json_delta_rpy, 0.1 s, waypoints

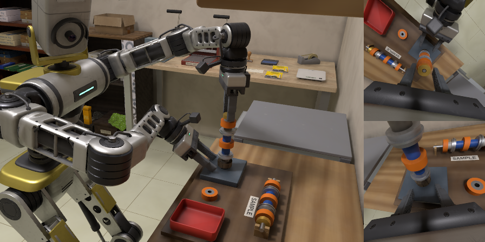R 485 42 45, 77 16 -62, 21 -98 0, 54. L 522 49 203, 0 0 -100, -37 93 0, 42. Base. Camera 648 -786 554, -27 87 -41, 95 31 2

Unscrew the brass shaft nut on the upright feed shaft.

{"right": {"position": {"x": -0.5, "y": -1.4, "z": -9.9}, "rotation": {"roll": -0.6, "pitch": 2.1, "yaw": -0.4}}, "left": {"position": {"x": 0.4, "y": -0.1, "z": -0.8}, "rotation": {"roll": 0.1, "pitch": 0.4, "yaw": -38.1}}, "base": {"forward": -0.2, "left": -0.1, "turn_left": 0.0}}
